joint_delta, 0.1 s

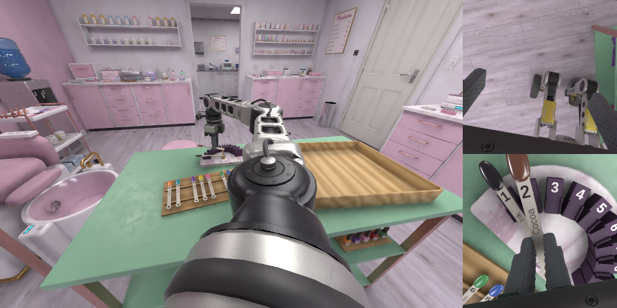R joints 81 89 -81 54 90 -91 -32, 298 -700 80, 0 0 -100, -5 -100 0, 11. L joints 147 38 -126 79 -50 103 -149, 439 260 354, 0 0 -100, 0 -100 0, 110. Torso joints 273. Base. Head -76 31. Camera 62 -87 429, 21 -83 -52, -97 -25 0

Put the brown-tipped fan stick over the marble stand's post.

R482500488500518525500489 B500500500 E501500
